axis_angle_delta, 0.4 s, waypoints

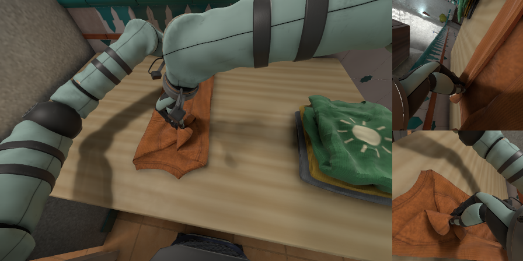R 489 116 832, -7 -23 -97, 30 92 -24, 0, tips 12 32 106, 18 41 105, 3 41 107. L 734 100 821, 40 -17 -90, -13 96 -24, 0, tips 13 -33 106, 18 -43 106, 4 -41 107. Base. Head 10 33. Camera 288 16 1127, 54 14 -83, 16 -99 -7

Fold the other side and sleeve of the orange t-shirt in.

right position: -0.2 1.7 -0.3; rotation: 0.93 -0.28 0.21 4.1; thumb: 0.5 3.6 -2.0; index: -0.3 -2.1 -1.2; middle: 0.2 -1.4 -0.9
left position: 0.1 0.9 -0.2; rotation: 0.78 0.62 -0.01 5.6; thumb: 0.4 -3.7 -2.0; index: -0.2 2.2 -1.2; middle: 0.0 1.3 -0.8
